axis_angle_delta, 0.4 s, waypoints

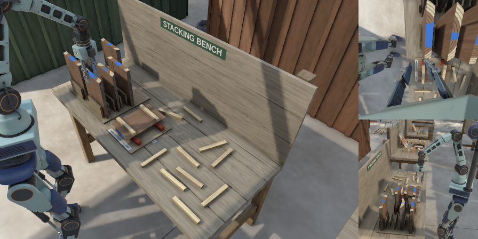R 395 219 315, 1 1 -100, 83 56 1, 44. Base. Camera 317 -1045 1144, 30 66 -69, 92 -40 1

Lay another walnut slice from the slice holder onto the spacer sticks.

position: 0.0 0.0 0.0; rotation: -0.97 0.20 0.16 0.1
base: -1.8 6.3 -4.7
